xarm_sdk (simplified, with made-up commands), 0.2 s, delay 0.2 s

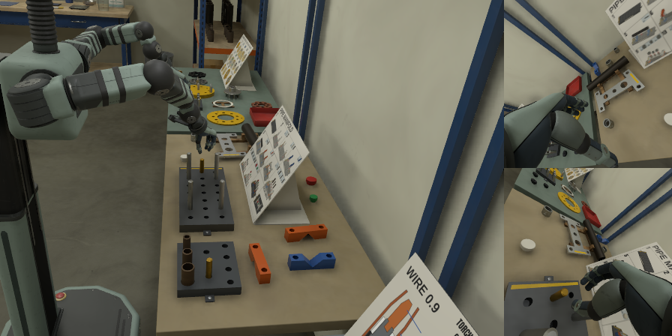R 505 166 131, -3 5 -100, 73 68 2, 26, tips 12 20 104, 20 59 105, 5 59 105, -8 34 55. L 411 430 252, 0 0 -100, -91 -42 0, 81, tips 13 10 103, 18 -89 104, 3 -89 105, -11 -90 102. Base. Camera 400 -1251 808, 18 87 -46, 98 -16 8
right.set_servo_cartesian([505.2, 166.1, 131.4, 179.1, -3.4, 133.0])
right.set_gripper_position(273)
right.move_thumb(12.2, 20.0, 104.2)
right.move_index(20.1, 58.5, 105.3)
right.move_middle(5.1, 58.6, 105.4)
right.move_ring(-8.2, 33.6, 55.4)
left.set_servo_cartesian([410.5, 430.0, 251.9, 179.9, -0.2, -65.4])
left.set_gripper_position(850)
left.move_thumb(12.6, 10.3, 103.3)
left.move_index(17.7, -89.0, 104.3)
left.move_middle(3.4, -89.5, 105.3)
left.move_ring(-10.6, -90.1, 102.1)
base.move(0.0, 0.0, 0.0)

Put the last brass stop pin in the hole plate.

right.set_servo_cartesian([502.0, 75.1, 161.4, 179.0, -2.8, 123.4])
right.set_gripper_position(284)
right.move_thumb(12.2, 20.5, 104.3)
right.move_index(20.1, 58.7, 105.3)
right.move_middle(5.1, 58.7, 105.4)
right.move_ring(-8.2, 33.6, 55.5)
left.set_servo_cartesian([410.6, 429.5, 252.1, 179.9, -0.2, -65.4])
